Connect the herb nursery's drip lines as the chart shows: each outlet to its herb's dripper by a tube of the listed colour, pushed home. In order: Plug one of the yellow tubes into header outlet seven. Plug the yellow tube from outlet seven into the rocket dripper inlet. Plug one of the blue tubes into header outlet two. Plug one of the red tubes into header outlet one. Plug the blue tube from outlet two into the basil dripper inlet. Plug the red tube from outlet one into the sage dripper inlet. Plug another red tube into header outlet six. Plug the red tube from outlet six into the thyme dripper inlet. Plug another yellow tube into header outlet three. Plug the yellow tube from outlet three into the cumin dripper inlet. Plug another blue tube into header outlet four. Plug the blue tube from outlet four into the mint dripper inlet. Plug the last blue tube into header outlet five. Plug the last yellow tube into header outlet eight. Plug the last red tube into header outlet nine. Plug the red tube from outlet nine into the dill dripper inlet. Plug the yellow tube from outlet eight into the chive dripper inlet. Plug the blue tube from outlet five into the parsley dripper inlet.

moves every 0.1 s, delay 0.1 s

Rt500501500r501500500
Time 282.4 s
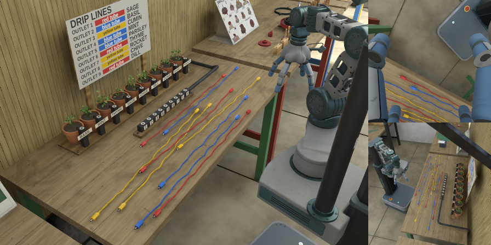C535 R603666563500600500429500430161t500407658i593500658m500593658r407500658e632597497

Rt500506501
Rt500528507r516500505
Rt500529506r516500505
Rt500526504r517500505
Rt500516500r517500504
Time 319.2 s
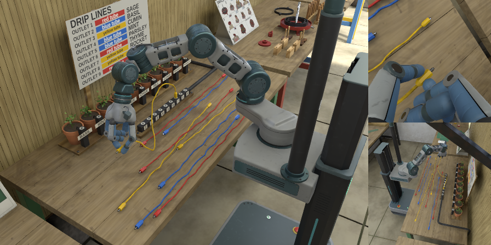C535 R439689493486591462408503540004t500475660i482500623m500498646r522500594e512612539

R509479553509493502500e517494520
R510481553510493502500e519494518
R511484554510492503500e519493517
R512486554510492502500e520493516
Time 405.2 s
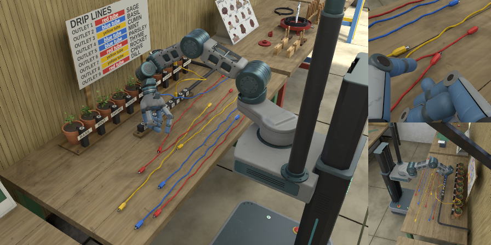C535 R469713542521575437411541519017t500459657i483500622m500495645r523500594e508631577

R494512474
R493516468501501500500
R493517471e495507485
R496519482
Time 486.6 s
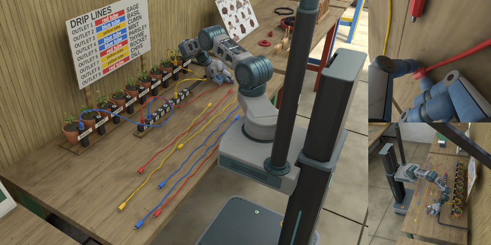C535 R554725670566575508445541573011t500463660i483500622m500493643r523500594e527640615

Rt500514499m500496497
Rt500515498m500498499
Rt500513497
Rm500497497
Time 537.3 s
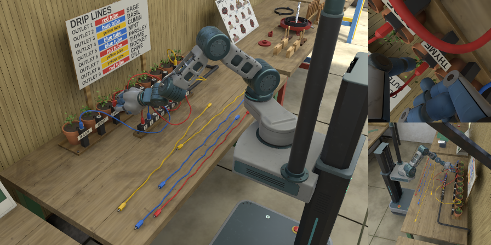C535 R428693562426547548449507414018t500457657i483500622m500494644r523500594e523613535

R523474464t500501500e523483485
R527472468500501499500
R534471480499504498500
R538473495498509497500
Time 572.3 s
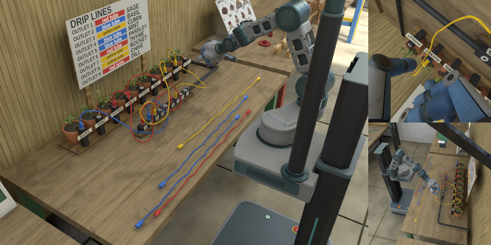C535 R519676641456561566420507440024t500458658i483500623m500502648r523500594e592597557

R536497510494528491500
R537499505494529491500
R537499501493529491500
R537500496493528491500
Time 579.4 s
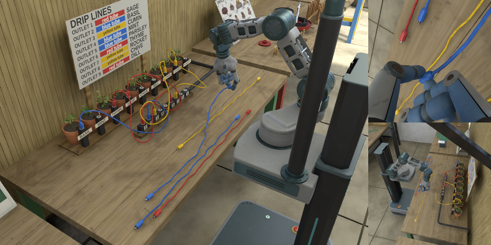C535 R547695608519598505438508578004t500477659i483500623m500500647r523500594e582607561

R464489474495517526500
R462492474494518526500e522491491
R461494474494518526500e517488493
R461495474494517527500e515488491
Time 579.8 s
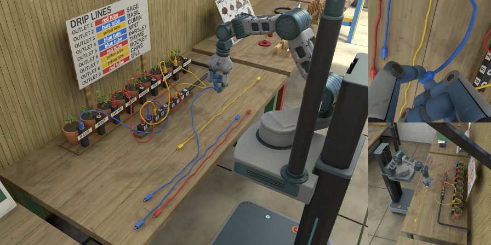C535 R531691596484599500459494591004t500478659i483500623m500500647r523500594e593604554

R461495475494517527500e512489491
R461496476494517526500e509490491
R460499478495518526500e503493492
R459503482495518526500e497498495
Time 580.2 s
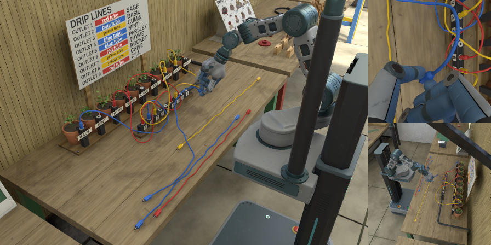C535 R513690587451587501486491599004t500478659i483500623m500500647r523500594e597599550

R459507487495517526500e488503502
R457513494496517526500e476509509
R456517500496518525500e465513514
R457520503496516523500e456519517
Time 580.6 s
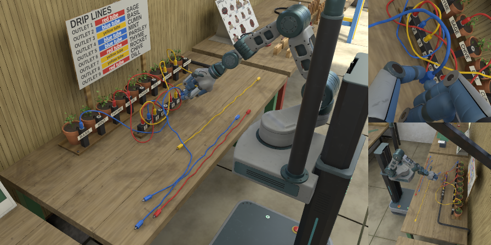C535 R495693583425565512514497599004t500478658i483500623m500501648r523500594e592600551

R459520505497513519500e453524514
R463519506499509513500e458524508
R467516506500505507500
R474513506
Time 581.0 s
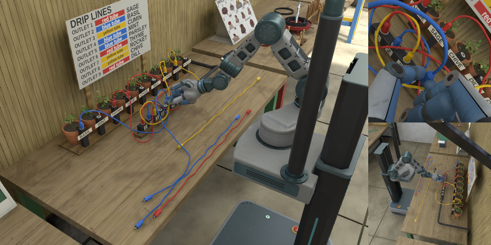C535 R478700585415547523529506596004t500478658i483500623m500501648r523500594e574609557

R481510506
R490506503
hold
R500500501500501501500
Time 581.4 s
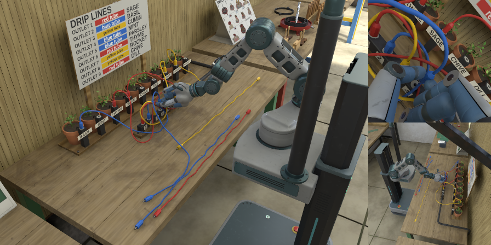C535 R471704587415546524530506595004t500478658i483500623m500501648r523500594e566614559

hold
hold
hold
hold
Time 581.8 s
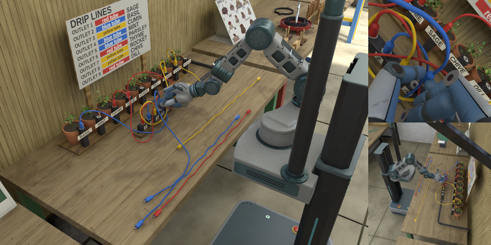C535 R471704587414546524531506595004t500478658i483500623m500501648r523500594e566615558

hold
hold
hold
hold
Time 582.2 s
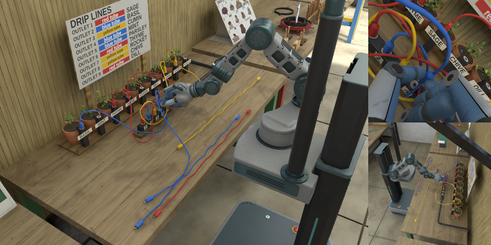C535 R471704587414546524531506595004t500478658i483500623m500501648r523500594e566615558

R500504498501499500500
R499508497501498500500
R500510500
R502508504
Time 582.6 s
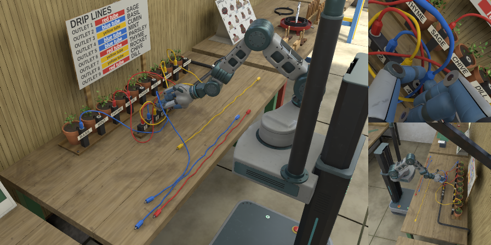C535 R471706586414545523529506596004t500478658i483500623m500501648r523500594e565615559

R504504509
R505502510
R502501505
R499500497
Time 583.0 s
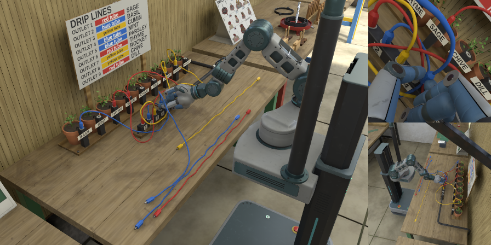C535 R473707589414545523529506596004t500478658i483500623m500501648r523500594e565617561

R496500493
R496500493
R497500495
hold
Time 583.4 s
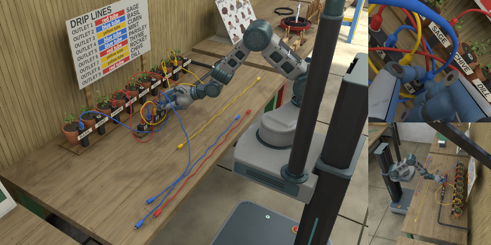C535 R472707587414545523529505596004t500478658i483500623m500501648r523500594e565617560

hold
hold
hold
hold
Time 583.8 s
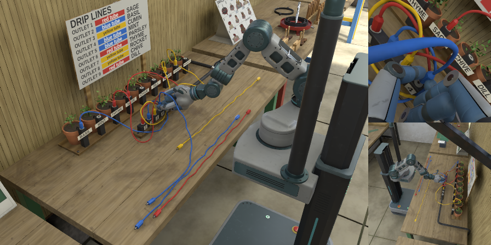C535 R471707587414545523529506596004t500478658i483500623m500501648r523500594e564617560

hold
hold
hold
hold
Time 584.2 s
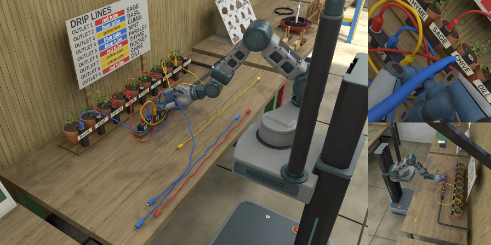C535 R471707587414545523529506596004t500478658i483500623m500501648r523500594e564617560

hold
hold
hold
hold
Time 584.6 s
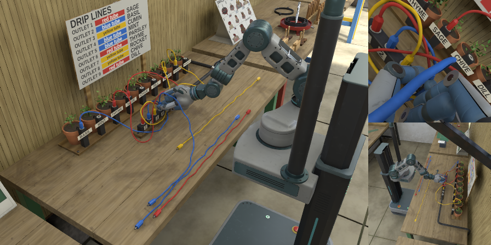C535 R471707587414545523529506596004t500478658i483500623m500501648r523500594e564617560

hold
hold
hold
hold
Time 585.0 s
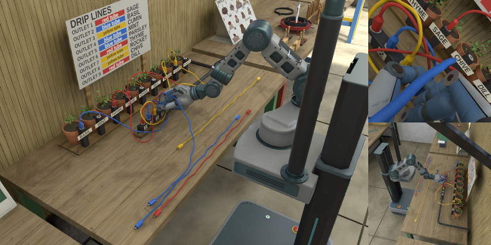C535 R471707587414545523529506596004t500478658i483500623m500501648r523500594e564617560

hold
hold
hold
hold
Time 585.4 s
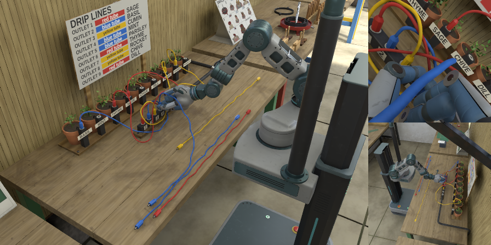C535 R471707587414545523529506596004t500478658i483500623m500501648r523500594e564617560

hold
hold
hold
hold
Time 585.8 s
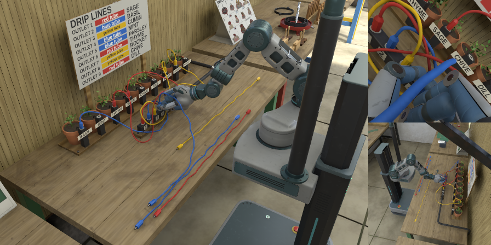C535 R471707587414545523529506596004t500478658i483500623m500501648r523500594e564617560

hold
R500500499
R500501499
R500502500
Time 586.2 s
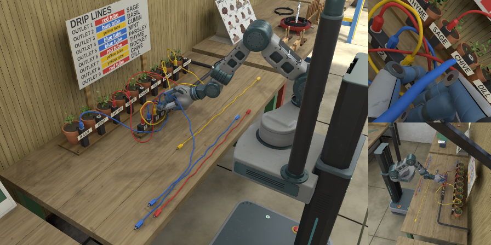C535 R471707586414545523529506596004t500478658i483500623m500501648r523500594e564617560

R500503500
R500503500
R500503500
R500503500
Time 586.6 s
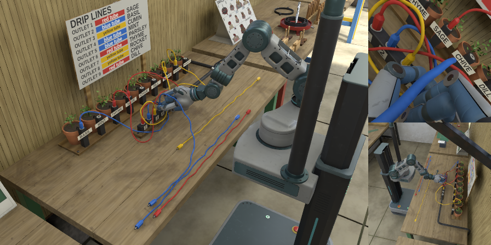C535 R472708586414545523529505596004t500479658i483500623m500502648r523500594e564617560

hold
hold
hold
R500496499
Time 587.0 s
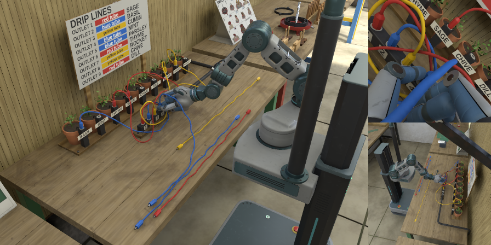C535 R472708586414545523529505596004t500479658i483500623m500502648r523500594e564617560

R500489499
R503479499501500500500
R508474498501500499500
R518472495501497496500
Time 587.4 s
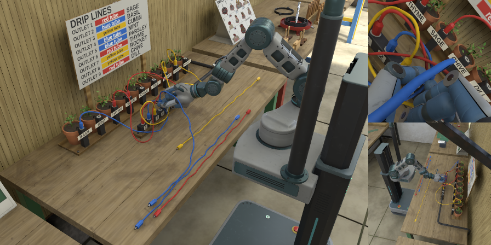C535 R472703586414545524529505596004t500479658i483500623m500502648r523500594e566614559

R527474494501494491500
R529483496503489484500
R526492496504485479500
R525498499504483477500
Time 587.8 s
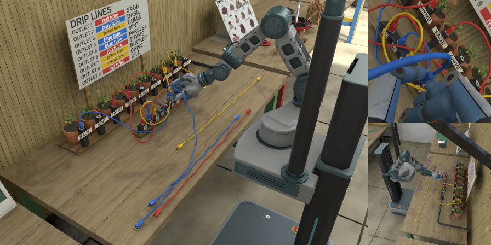C535 R483694584420558516518497598004t500479658i483500623m500502648r523500594e578603557

R527498501504482476500
R531498504504482475500
R534498506504483475500
R538498509504483475500
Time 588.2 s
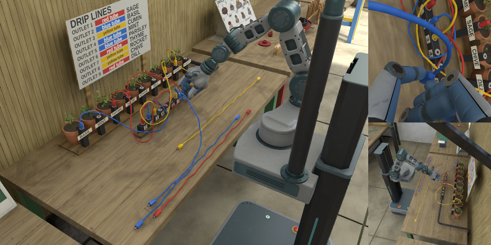C535 R496694584442581504491489599004t500479658i483500623m500502648r523500594e585598558

R541498511504483475500e503499503
R543499514504482475500e500501504
R545500517505482475500
R545500520505483475500
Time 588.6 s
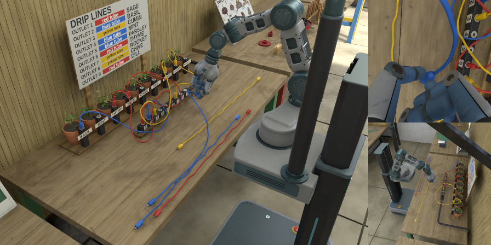C535 R514694589472596499463491592003t500479658i483500623m500502648r523500594e588596559

R546500522505483475500
R547501525505483475500
R547503528504483475500
R546505530504483475500
